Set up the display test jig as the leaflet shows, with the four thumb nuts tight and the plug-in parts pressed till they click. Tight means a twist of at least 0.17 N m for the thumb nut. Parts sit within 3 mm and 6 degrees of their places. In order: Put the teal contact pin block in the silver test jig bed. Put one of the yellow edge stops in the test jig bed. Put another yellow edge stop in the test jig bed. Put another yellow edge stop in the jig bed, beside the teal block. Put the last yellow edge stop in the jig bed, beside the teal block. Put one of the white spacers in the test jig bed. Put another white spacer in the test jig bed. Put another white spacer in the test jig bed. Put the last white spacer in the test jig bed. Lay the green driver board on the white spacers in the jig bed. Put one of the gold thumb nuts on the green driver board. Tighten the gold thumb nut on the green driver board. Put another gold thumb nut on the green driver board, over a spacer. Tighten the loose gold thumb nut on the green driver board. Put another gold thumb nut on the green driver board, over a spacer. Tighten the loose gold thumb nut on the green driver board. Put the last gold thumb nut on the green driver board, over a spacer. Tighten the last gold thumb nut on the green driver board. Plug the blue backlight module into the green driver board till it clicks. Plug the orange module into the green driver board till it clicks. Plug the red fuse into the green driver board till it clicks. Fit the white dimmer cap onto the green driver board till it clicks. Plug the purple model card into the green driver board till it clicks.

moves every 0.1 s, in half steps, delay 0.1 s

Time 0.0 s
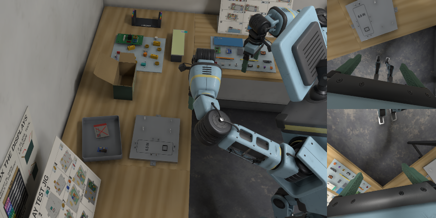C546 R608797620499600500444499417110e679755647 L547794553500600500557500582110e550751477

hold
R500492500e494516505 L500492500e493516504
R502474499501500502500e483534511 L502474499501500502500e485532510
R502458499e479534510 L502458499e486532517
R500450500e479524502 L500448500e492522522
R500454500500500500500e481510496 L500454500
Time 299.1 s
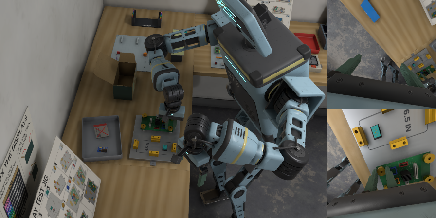C546 R520850564500600500405500532023e501795638 L534787458500600500446500584110e608754449

R501498502500610500500e506516500
R501498502500610500500
R503498500500608500500
R503498500500608500500
R503498500500610500500
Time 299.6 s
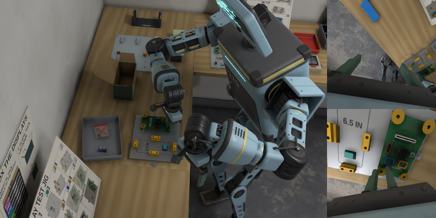C546 R520850564500600500477500597023e503800639 L534787458500600500446500584110e608754449

R503498500500610500500
R503498500500608500500
R503498500500606500500e510520499
R503498500500592500500
R502498499500566500510
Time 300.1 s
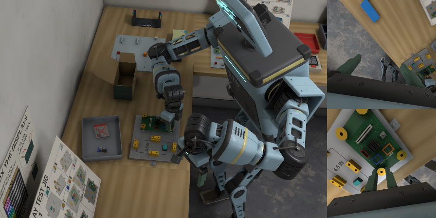C546 R520850564499600500567500575023e506807639 L534786458500600500446500584110e608754449

R502498499500512500508
R502500499500460500500
R500500500500422500500
R498500501500402500500
R500500500500394500500
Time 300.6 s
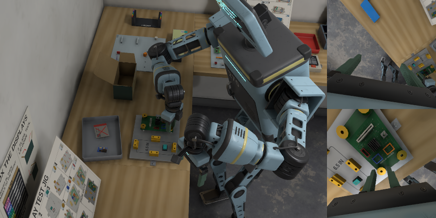C546 R520850564499600500534500594031e505804639 L534787458500600500446500584110e608754449

R500500500502392499500
R500500500502392499500
R500500500500392500500
R500500500499392498500
R501500502500392500500
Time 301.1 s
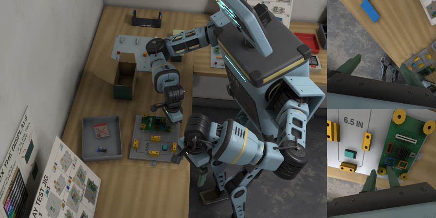C546 R520850564500600500439499579031e502798638 L534787458500600500446500584110e608754449

R500498500500392500500
R500500500500392500500
R500500500499394498500e492474499
R500500500499394498500
R500498500500392500500
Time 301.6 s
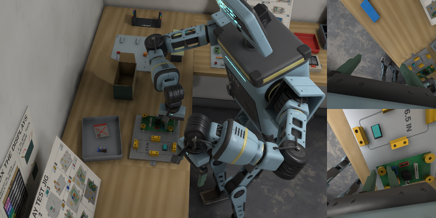C546 R520850564500600500400500492031e500792638 L534787458500600500446500584110e608754449

R500500500500392500500
R500500500500392500500
R498500501500392500500
R500500500500392500500
R500500500500394500500
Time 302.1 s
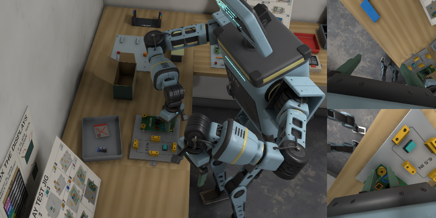C546 R520850564499600500453500412031e499787637 L534787458500600500446500584110e608754449

R502500499500392500500
R500500500502392499500
R500498500502392499500
R500500500500392500500e497478497
R500500500500392500500
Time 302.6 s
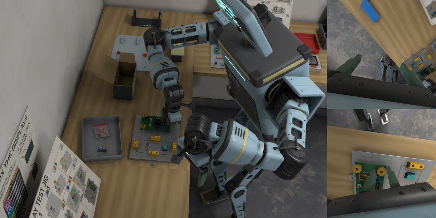C546 R520850564500600500548500413031e498783636 L534787458500600500446500584110e608754449

R500498500500396500500
R500500500500410500500
R500500500500430500500
R500500500500462500500
hold
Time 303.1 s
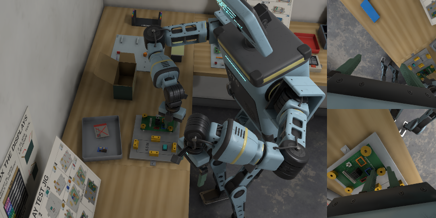C546 R520850564499600500594501466031e498780636 L534787458500600500446500584110e608753449

R500500500500498500500
hold
hold
R500500500500528500470
R500500500500556500500
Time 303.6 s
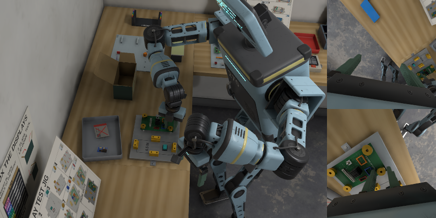C546 R520850564499600500591501460026e498780636 L534787458500600500446500584110e608753449

R500500500500580500500
R500500500500596500500
R500500500500606500500e500510503
R500500500500608500500
R500500500500606500500
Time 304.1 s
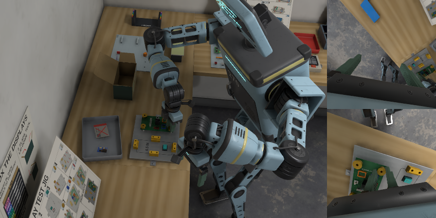C546 R520850564499600500528501404024e498783636 L534787458500600500446500584110e608754449

R500500500500606500500
R500500500500606500500
R500500500500606500500
R500500500500606500500
R500500500500606500500e503512503
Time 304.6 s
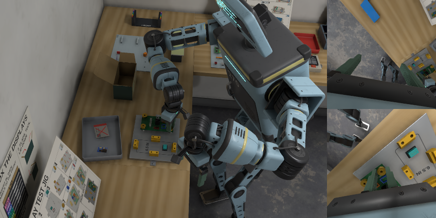C546 R520850564500600500436500423024e499788637 L534787458500600500446500584110e608754449

R500500500500606500500
R500500500500606500500
R501500502500606500500
R501500502500606500500
R501500502501606502500
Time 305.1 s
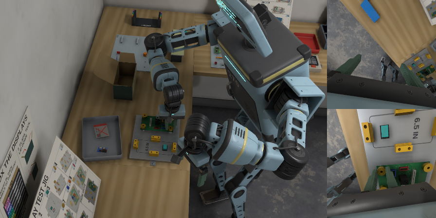C546 R520850564500600500401500511024e500793638 L534787458500600500446500584110e608754449

R501500502501604502500
R501500502500584500500
R501500502500562500500
R501500502500552500500e502504499
R501500502500550500500
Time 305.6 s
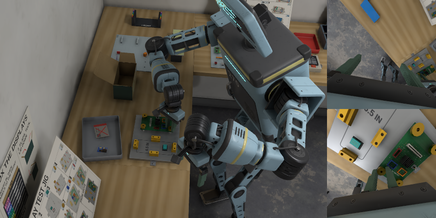C546 R520850564499600500433500574024e502797639 L534787458500600500446500584110e608754449

R501500502500550500500
R501500502502552499500
R501500502502552499500
R503500500500550500500
R503500500500550500500
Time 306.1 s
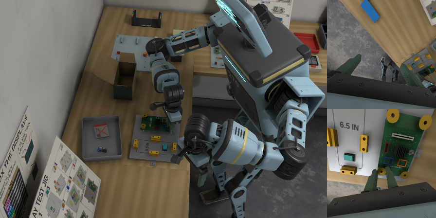C546 R520850564500600500474500596024e503800639 L534787458500600500446500584110e608754449

R500500500500550500500
R499500498500538500500
R500500500500524500500
R500500500500518500500
R500500500500516500500
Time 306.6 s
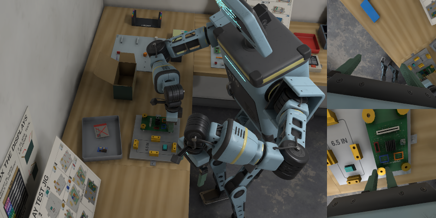C546 R520850564500600500505500600023e504802639 L534787458500600500446500584110e608754449

R500500500500516500500
R500500500500520500500
R500500500500532500500
R500500500500542500500
R500500500500496500500
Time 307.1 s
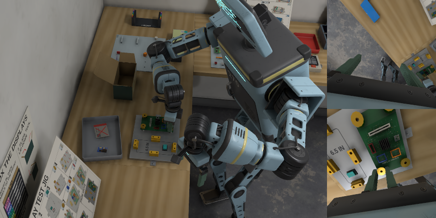C546 R520850564499600500528500596023e504804639 L534787458500600500446500584110e608754449

hold
hold
hold
hold
R500500500500498500510
R500500500500498500509
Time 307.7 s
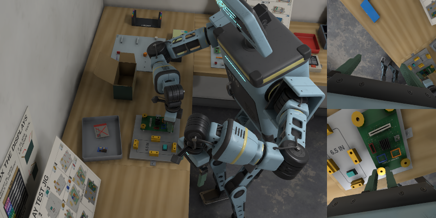C546 R520850564500600500520500598023e504803639 L534787458500600500446500584110e608754449

hold
hold
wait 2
R500498500
R500480500500502500500
R500456500
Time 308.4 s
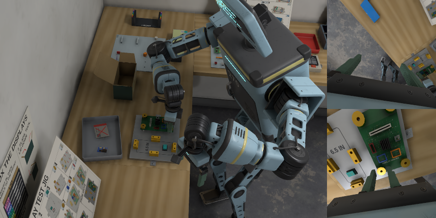C546 R520849564500600500519500598031e504803638 L534787458500600500446500584110e608754449

R500430500500508500500e479448494
R500410500500516500494e474422493
R497396500498520501500e473400496
R498392501497520500500e479396497
R493396514499522498500e485402513
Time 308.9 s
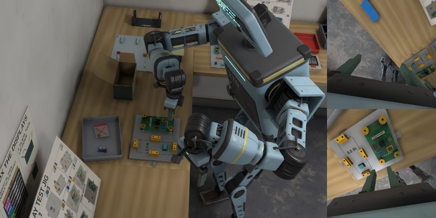C546 R520824564499600498532502595031e498782637 L534786458500600500446500584110e608754449

R485404529499522498500e490424529
R470426554499522498500e497452558
R456456579499520498500e502460590
R447478592499520498500e511466609
R448494596499522498500e518488611
